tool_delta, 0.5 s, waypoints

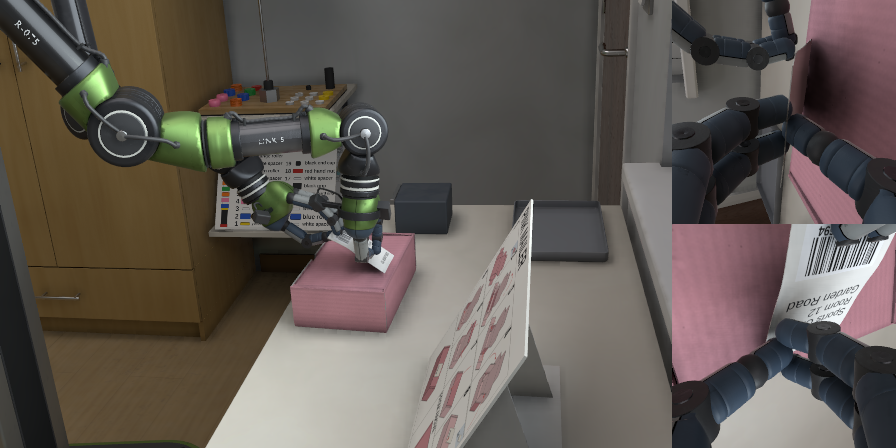R 12 549 1281, 7 84 55, 24 -55 80, 0, tips 0 -4 144, 12 4 147, -12 4 146. L -43 532 1341, 89 36 -26, -35 93 11, 0, tips 0 8 145, 12 -4 146, -12 -3 146. Base. Camera 1390, -3 36 93, 100 8 0

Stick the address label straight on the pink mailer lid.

R498513536500500500500t500501500i500499499m500498499 L500533496483501500500t500482491i500516492m500520488 B500500500
